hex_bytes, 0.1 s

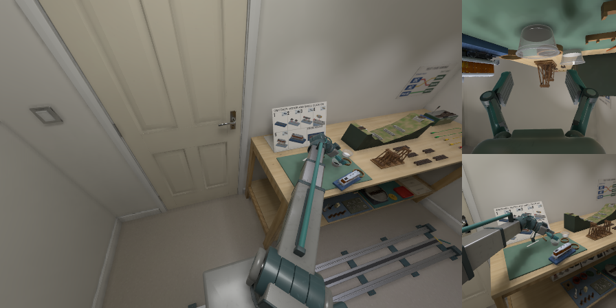R 677 679 667, 82 57 -1, 1 0 100, 80. Base. Camera 756, 0 70 72, 100 0 0

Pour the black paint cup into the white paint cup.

8327FF8158008008002AD800800800
